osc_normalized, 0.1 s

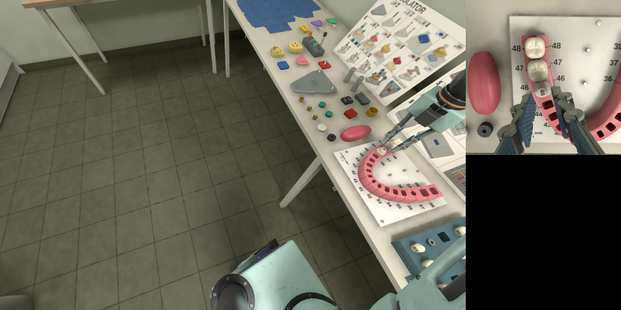R 562 229 104, -1 0 -100, 5 -100 0, 26. Base. Camera -47 193 614, 24 43 -87, 87 -49 0

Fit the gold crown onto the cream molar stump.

[-0.018, -0.075, 0.025, 0.001, -0.002, 0.064, 0.41, 0.000, 0.000, 0.000]
